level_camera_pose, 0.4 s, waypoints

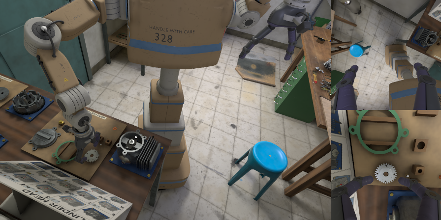R -230 751 414, 0 100 0, 36 0 93, 53, tips 0 -35 133, 0 35 134. L 340 305 528, 0 100 0, -100 0 -9, 126, tips 0 75 146, 0 -74 147. Base. Camera 790, 8 74 67, 99 -10 0
R443688353500600500536500593053t500500500i500500500 L585576382500600500400500491126t500500500i500500500 B500500500

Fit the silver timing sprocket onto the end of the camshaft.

R443690353500600500537500593053i500500499
